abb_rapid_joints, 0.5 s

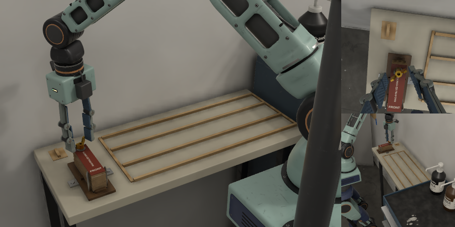R joints -31 43 5 85 -5 53 15, 498 321 96, 0 -1 -100, 39 -92 1, 48. Torso joints 396. Base. Camera -452 579 738, 76 -41 -51, -48 -88 -1
MoveAbsJ [-31.4,42.9,5.1,84.5,-5.0,53.0,15.4], vmax, fine, tool0;
g_MoveTo 48.2;
Set_torso [395.7];
Set_base [0.0,0.0,0.0];

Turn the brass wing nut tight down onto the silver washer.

MoveAbsJ [-21.4,44.5,20.1,84.7,-18.0,54.1,-40.8], vmax, fine, tool0;
Set_base [-0.2,-0.2,0.0];
